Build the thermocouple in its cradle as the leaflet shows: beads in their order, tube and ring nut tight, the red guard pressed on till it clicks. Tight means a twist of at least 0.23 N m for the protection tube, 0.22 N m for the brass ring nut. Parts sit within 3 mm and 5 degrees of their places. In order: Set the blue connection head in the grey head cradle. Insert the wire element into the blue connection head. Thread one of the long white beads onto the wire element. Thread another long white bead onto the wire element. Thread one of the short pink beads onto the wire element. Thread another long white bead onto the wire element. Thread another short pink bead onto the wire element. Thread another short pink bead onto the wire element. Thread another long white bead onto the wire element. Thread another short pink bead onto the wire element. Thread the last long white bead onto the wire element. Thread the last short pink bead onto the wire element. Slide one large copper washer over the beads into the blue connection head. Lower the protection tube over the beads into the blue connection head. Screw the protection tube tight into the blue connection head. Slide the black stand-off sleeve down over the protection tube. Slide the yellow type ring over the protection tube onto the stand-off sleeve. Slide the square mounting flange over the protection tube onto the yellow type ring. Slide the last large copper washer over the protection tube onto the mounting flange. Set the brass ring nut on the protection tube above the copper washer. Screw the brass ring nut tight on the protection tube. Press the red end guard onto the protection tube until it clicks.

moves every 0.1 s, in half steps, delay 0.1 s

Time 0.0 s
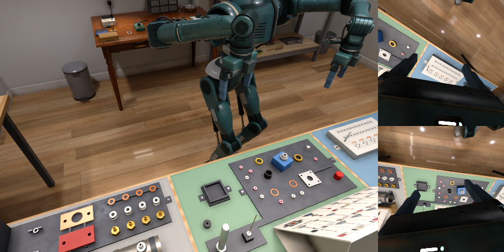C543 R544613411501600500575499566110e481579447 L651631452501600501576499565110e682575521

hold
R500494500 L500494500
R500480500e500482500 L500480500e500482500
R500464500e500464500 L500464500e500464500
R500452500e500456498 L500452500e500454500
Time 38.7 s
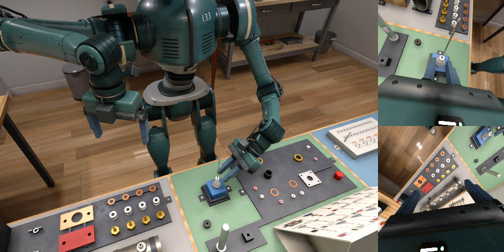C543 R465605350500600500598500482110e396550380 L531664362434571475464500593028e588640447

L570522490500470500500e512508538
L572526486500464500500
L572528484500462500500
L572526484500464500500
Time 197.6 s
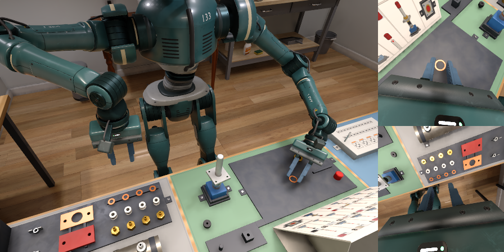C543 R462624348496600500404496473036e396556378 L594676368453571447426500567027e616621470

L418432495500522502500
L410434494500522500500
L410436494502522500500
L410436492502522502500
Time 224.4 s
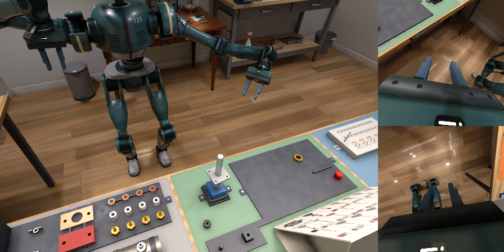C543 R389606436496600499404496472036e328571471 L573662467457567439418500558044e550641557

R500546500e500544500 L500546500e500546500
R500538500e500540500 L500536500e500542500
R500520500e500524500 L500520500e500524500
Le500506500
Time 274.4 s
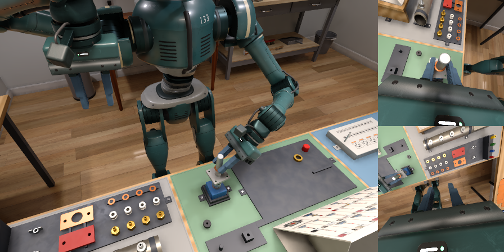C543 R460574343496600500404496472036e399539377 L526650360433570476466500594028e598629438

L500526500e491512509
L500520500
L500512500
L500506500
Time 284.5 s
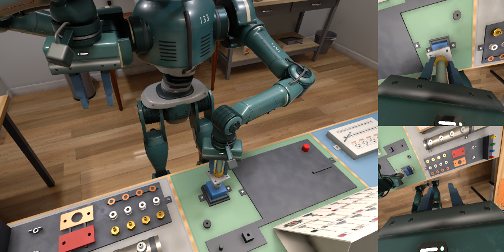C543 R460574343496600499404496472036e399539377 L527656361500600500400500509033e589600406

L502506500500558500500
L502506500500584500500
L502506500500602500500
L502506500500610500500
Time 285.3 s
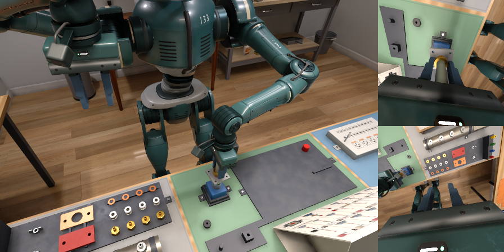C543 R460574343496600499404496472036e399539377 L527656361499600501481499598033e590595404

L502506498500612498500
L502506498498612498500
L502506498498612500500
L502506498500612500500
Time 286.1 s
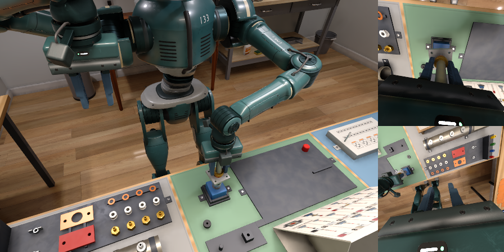C543 R460574343496600499404496472036e399539377 L527656361501600501599499510033e589589403

L500506498500608500500
L500506498500594500500
L500506498500572500500
L500506498500542500500
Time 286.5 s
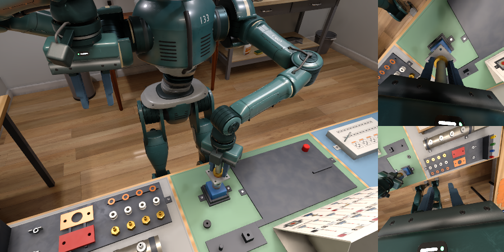C543 R460574343496600499404496472036e399539377 L528656361500600500581500441033e589587402

hold
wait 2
L500500498
hold
hold
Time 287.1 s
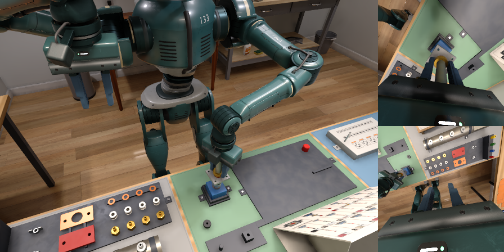C543 R460574343496600499404496472036e399539377 L528656361500600500573500432033e589587402

hold
L500500500
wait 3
L500502500500474500510
L500504500500444500500
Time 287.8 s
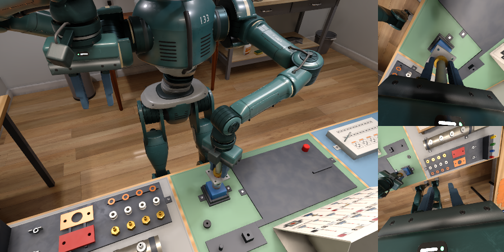C543 R460574343496600500404496472036e399539377 L528656361500600500573500432033e589587402

L500504500500418500500
L500502500500402500500
L500502500500394500500
L500502500502392500500
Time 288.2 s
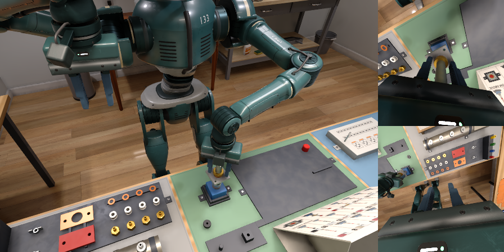C543 R460574343496600500404496472036e399539377 L527657361500600500598500481043e589589402

L500500500502392500500
L500500500500392500500
L500500502500392500500
L500500502500392500500
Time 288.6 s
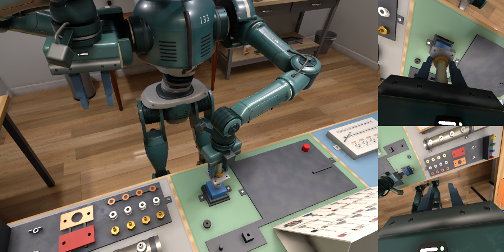C543 R460574343496600500404496472036e399539377 L527657361500600501581499558043e589591403

L500500500500392500500
L500502500500392500500
L500500500500392500500
L500500500500392500500
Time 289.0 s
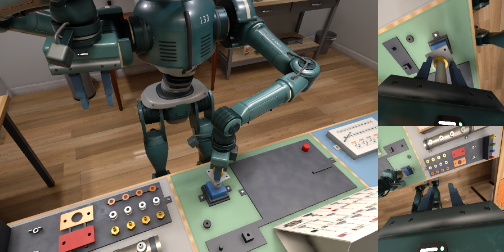C543 R460574343496600500404496472036e399539377 L527657361500600501514499599043e590594404

L500500500500392500500
L500500500500392500500
L500500500500392500500
L500500500500392500500
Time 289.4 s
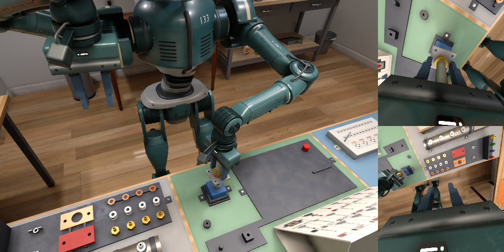C543 R460574343496600500404496472036e399539377 L528657361500600500438499579043e590596405

L500500500500394500500
L500500500500392500500
L500502500500392500500
L498500500500392500500e495526508
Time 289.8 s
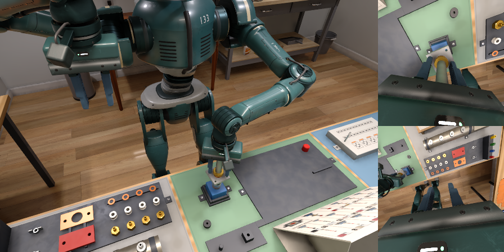C543 R460574343496600500404496472036e399539377 L528657361500600500400500510043e589600406

L500500500500392500500
L500500500500392500500
L500500500500392500500
L500502500500392500500
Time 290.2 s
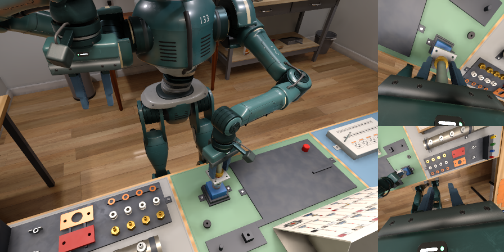C543 R460574343496600500404496472036e399539377 L527657361500600499424499435043e588605407

L500502500500392500500
L500500500500396500500
L500500500500410500500
L500500500500432500500
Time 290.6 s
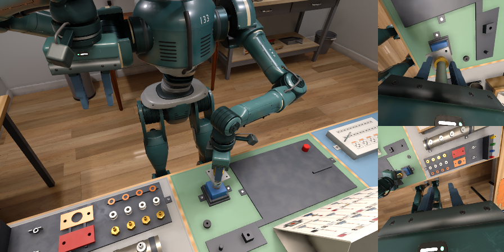C543 R460574343496600500404496472036e399539377 L527657361500600499494499400043e586610408

L500500500500462500500
L500500500500486500500
L500500500
L500500500500500500484
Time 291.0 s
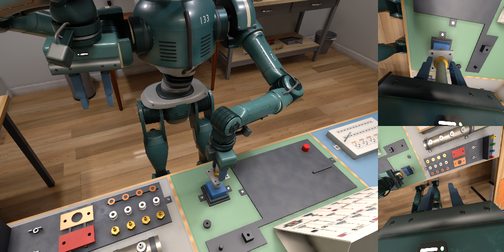C543 R460574343496600500404496472036e399539377 L528657361501600499527499404043e585612409

hold
hold
hold
L500500500500506500500
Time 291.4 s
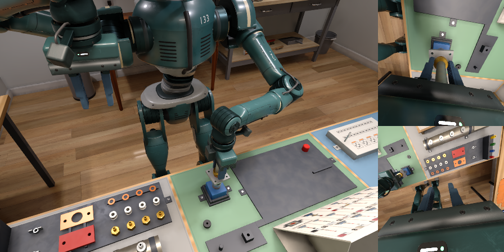C543 R460574343496600500404496472036e399539377 L528657361501600499527499404033e585612409

L500500500500528500494
L500500500500554500500
L500500500500580500500
L500500500500600500500
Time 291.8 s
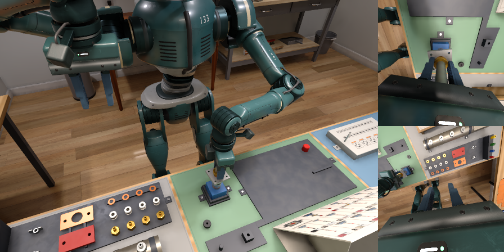C543 R460574343496600500404496472036e399539377 L528657361500600499506499400032e586610409

L500500500500608500500
L500500500500610500500
L500500500500608500500
L500500502500608500500
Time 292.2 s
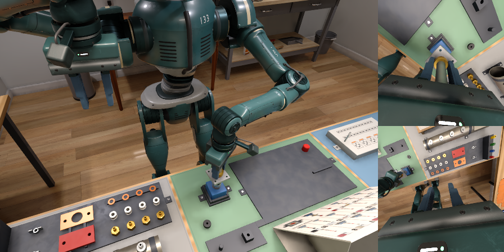C543 R460574343496600500404496472036e399539377 L527657361500600499435499424032e588606407

L500500502500610500500
L500500500500610500500
L500500500500610500500
L500500502498608500500
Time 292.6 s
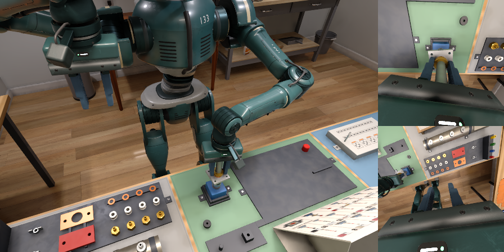C543 R460574343496600500404496472036e399539377 L527657361499600500400499496032e589601406

L502500502498608500500
L502500500500610500500
L502500500500610498500
L500500500500610498500
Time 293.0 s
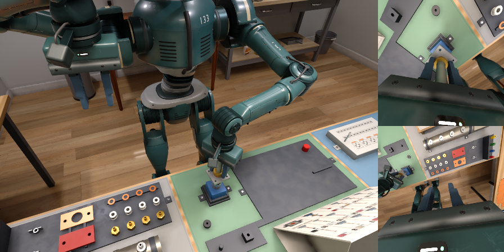C543 R460574343496600500404496472036e399539377 L527657361499600500428499569032e590597405

L500500500500610500500
L502500500498608500500
L502500500498610500500
L502500500500610500500
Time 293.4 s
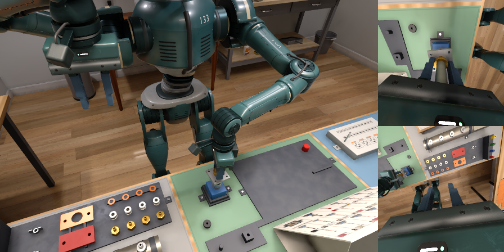C543 R460574343496600500404496472036e399539377 L527657361500600501501499600032e590594404

L500500498500608500500
L500500498500610498500
L500500498498610500500
L502500498498608500500
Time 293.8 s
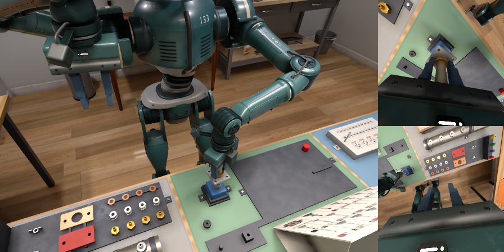C543 R460574343496600500404496472036e399539377 L527657361500600501574499568032e589591403

L502498498498608500500
L500500498500610500500
L500500498500610500500
L500498500498606500500
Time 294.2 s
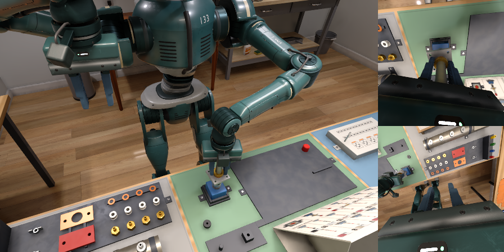C543 R460574343496600500404496472036e399539377 L527657361501600501600500493032e589589402

L500500500498592500500
L500498498498572500500
L500498498500540500500
hold
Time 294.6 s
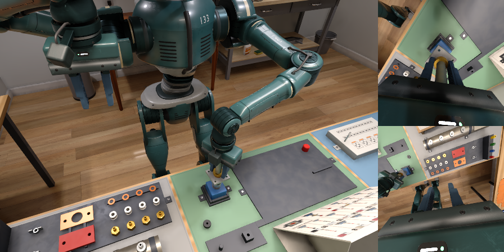C543 R460574343496600500404496472036e399539377 L528657361500600500574500432032e589587402

hold
hold
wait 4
L500498498498472500510
L500498498498442500500
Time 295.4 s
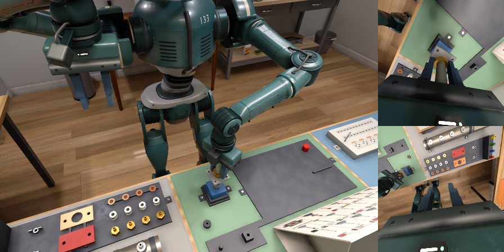C543 R460574343496600500404496472036e399539377 L528657361500600500570500428032e589587402

L500498502500418500500
L500500502502402500500
L500502500502392500500
L500502500500390500500
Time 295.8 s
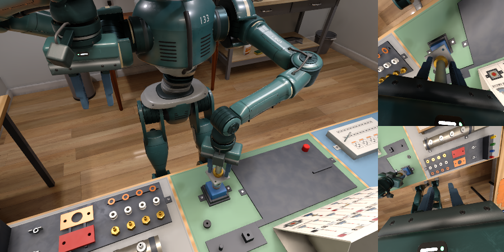C543 R460574343496600500404496472036e399539377 L528657361501600500597499477042e589588402

L500500502500390500500
L500500500500392500500
L500500500500392500500
L500500500502392500500
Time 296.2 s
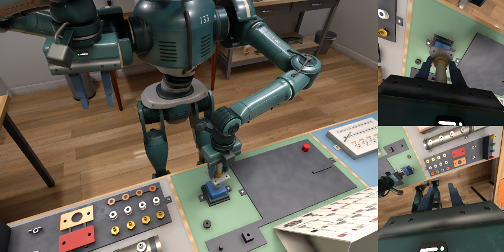C543 R460574343496600500404496472036e399539377 L528657361501600500583499555042e589591403

L500500500500390502500
L500500500500390500500
L500500502500392500500
L498500500500390500500
